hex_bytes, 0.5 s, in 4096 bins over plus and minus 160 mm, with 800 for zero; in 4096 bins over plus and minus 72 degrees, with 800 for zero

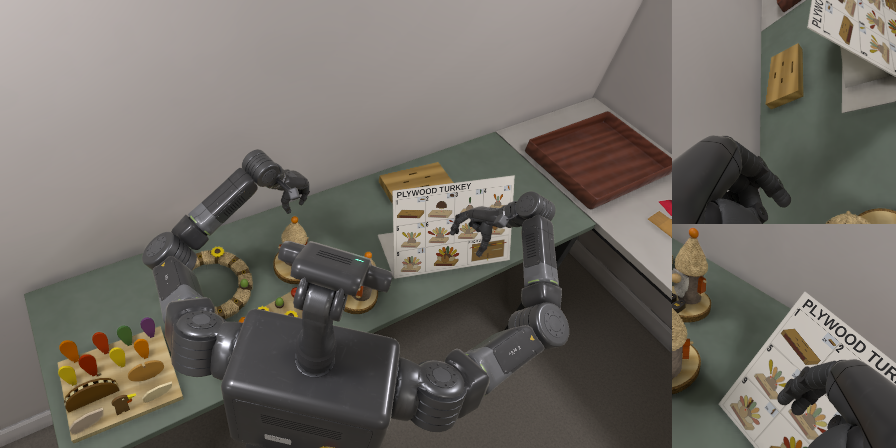R 442 1110 930, -20 97 -16, -60 1 80, 78, tips 15 0 125, 24 93 126, 6 93 125, -10 40 66, -21 39 59. L -33 1107 1028, 0 100 -1, -70 0 -71, 19, tips 15 -23 124, 15 -71 125, 6 -44 75, -10 -40 66, -21 -39 59. Base. Camera 1374, 6 75 66, 100 -7 0

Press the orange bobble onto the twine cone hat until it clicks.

8008008008008008003268008008008008008008008008008008008008008008008037FF56B8008008007677FE8F8801801700807800800800800800800800800800800800800
